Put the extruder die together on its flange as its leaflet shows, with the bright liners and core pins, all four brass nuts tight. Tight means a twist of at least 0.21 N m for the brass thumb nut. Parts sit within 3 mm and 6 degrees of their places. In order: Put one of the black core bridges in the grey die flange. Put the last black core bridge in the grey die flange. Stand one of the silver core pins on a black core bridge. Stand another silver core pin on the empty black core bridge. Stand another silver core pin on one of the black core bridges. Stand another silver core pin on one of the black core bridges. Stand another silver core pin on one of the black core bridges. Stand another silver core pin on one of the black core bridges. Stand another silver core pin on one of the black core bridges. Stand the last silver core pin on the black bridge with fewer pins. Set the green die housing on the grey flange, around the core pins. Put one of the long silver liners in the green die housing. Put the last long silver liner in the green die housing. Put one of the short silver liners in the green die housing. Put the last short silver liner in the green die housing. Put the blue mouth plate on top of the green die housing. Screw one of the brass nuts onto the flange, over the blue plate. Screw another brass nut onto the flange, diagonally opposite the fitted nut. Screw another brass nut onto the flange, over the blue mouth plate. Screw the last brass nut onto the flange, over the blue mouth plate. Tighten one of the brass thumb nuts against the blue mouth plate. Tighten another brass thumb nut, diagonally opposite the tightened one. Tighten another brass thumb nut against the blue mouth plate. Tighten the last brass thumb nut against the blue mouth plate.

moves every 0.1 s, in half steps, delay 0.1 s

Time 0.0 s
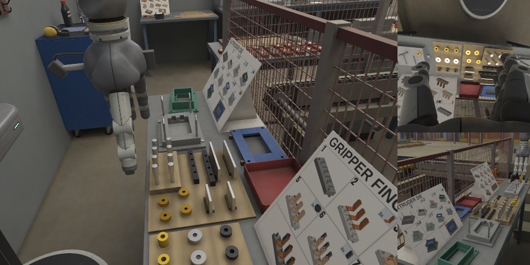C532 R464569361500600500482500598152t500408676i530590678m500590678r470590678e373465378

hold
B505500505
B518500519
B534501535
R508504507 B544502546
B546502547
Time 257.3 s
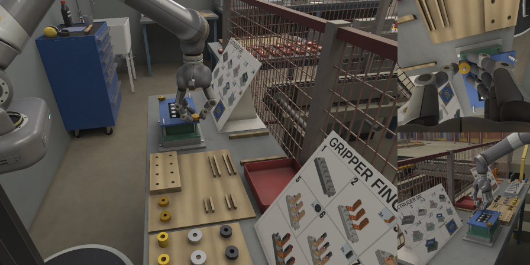C532 R494610456500600500401500511023t500477676i530516676m500523678r470518676e406497464

R498500499500454500500t500499500i500501500m500501500r500501500
R498500499500428500500t500498500i500503500m500503500r500503500
R498500499500406500500t500497500i500504500m500504500r500504500
R500498500500390500500t500497500i500505500m500504500r500505500
R500498500500384500500t500497499m500502500
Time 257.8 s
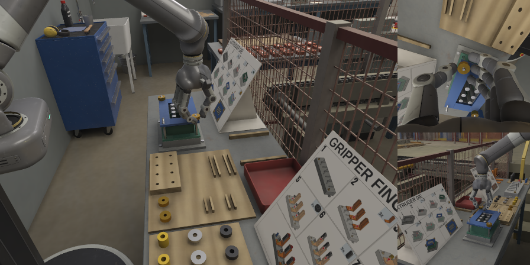C532 R493610456500600500414500449031t500473676i530519676m500527679r470521676e408492457

R500498500500384500500i500504501
R501500498500384500500t500499500i500504501m500499500r500503501
R501500498501384498500i500504501r500503501
R500498500500384500500i500504501r500503501
R500498500500384500500r500502501
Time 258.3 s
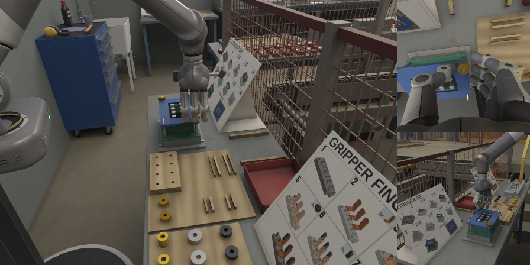C532 R493610455500600500508500400033t500471676i530524677m500527679r470525677e413485444

R502500501502386501500
R500500500502388501500
R500498500500390500500
R500498500500390500500
R500500500500390500500
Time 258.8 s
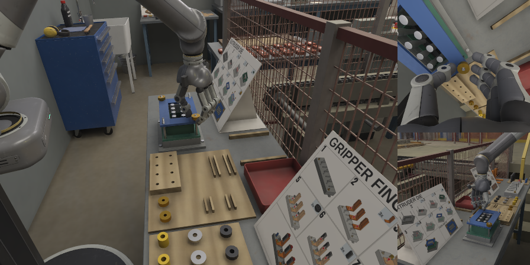C532 R494610456500600500592500461033t500471676i530526678m500527679r470527678e417482434

R501500498500390500500
R500500500500390500500
R499500502500390500500
R500500500500390500500
R500500500500390500500
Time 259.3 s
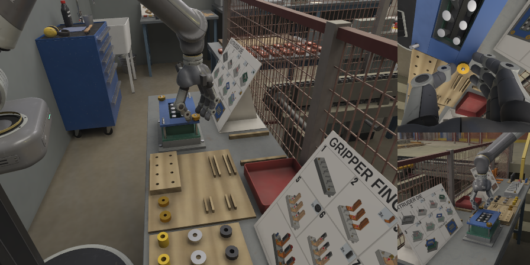C532 R494610456500600500579500561033t500471676i530526678m500527679r470527678e421481425

R498500499499390502500
R498500499499388502500
R500500500500388500500
R500500500500390500500
R500500500500392500500
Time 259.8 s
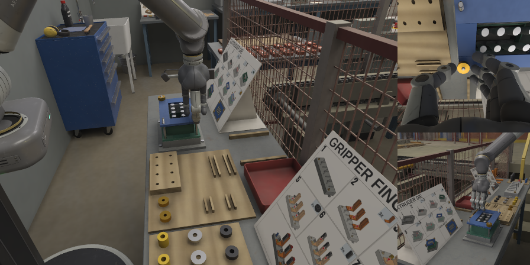C532 R493610456500600500484500599033t500471676i530526678m500527679r470527678e425481417

R500500500500392500500
R498500499500394500500
R498500499500394500500
R500500500500394500500
R500500500500394500500
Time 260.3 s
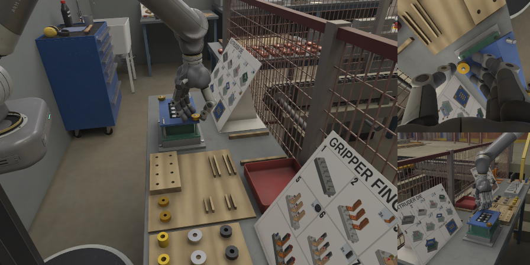C532 R493610456500600500407500537033t500471676i530526678m500527679r470527678e428483409

R501500498500396500500
R500500500500428500500
R500500500500470500500
hold
hold
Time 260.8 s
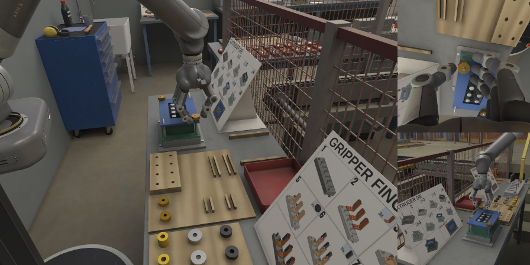C532 R493610456500600500403500474033t500471676i530526678m500527679r470527678e431484404

R500500500500510500500t500505500i500496500m500494499r500495500
R500500500500522500500
R500500500500546500500t500505500i500496500m500494500r500495500
R500500500500570500500t500501500i500496500m500499500r500496500
R500500500500590500500t500507498m500497499r500497499
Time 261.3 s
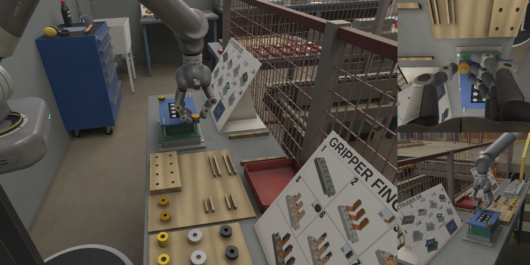C532 R493610456500600500400500500025t500475676i530522678m500523679r470522678e430484405

R499500502500602500500t500514495i500495498m500493497r500494498
R499500502500606500500t500517493i500494497m500490496r500494497
R499498502500606500500t500514494i500496498m500491497r500496498
R498498504500606500500t500513495i500497499m500489497r500497499
R498498504500606500500i500499500
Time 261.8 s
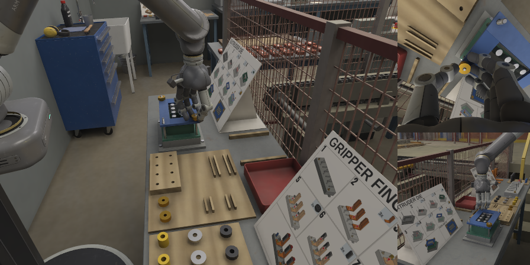C532 R494610455500600499444500583023t500478675i530516675m500524678r470515675e427482412

R498498504500606500500m500488497e483494534
R500498504501608498500t500512496
R500498504501610498500
R500498504500610500500t500512496m500489497r500501501
R503498504500610500500t500511496i500501501m500490497
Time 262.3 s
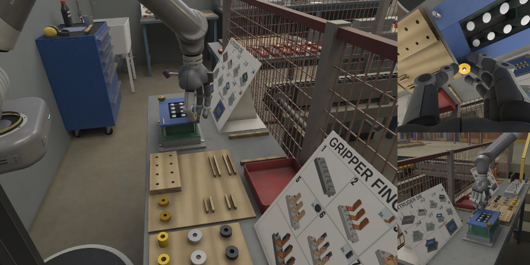C532 R493610455500600500543500590023t500477675i530515675m500524678r470514675e423481420

R503498504500612500500
R503498504500612500500
R504498502500610500500t500510497r500501500
R504498502500610500500t500509497m500491497
R504498502500612500500i500501500
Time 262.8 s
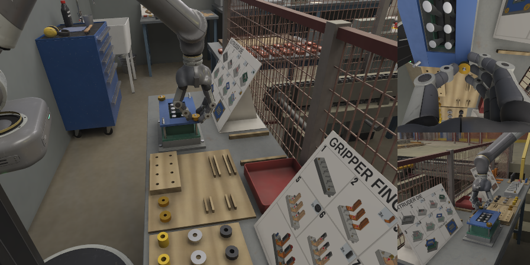C532 R493610456499600500600501506023t500477676i530516676m500524678r470515676e420481428

R503498499498612499500
R503498499498610499500
R503498499500610500500
R503498499500612500500
R501498498500612500500
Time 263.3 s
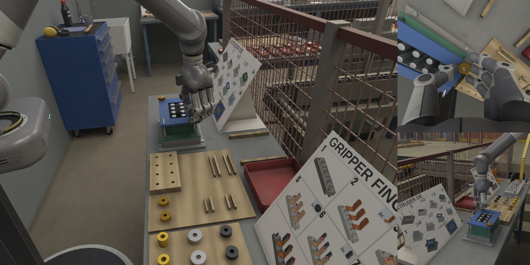C532 R493610456499600500553501415023t500477676i530517676m500524678r470516676e416483437

R501498498498612499500
R501498498498614499500t500510497i500499500
R499498497500616500500
R499498497500616500500
R499498497500616500500
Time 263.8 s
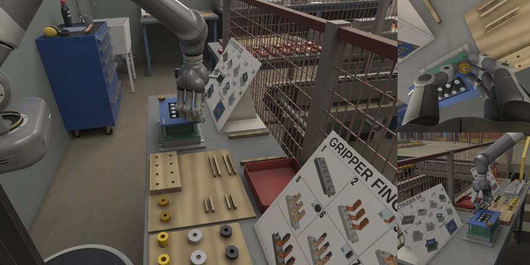C532 R494610456500600500449500414023t500477676i530517676m500524678r470516676e412486448

R498498499500616500500t500509497
R496498498500618500500i500501500
R498498499498616499500t500508497
R497498501500580500500
R497498501500532500500
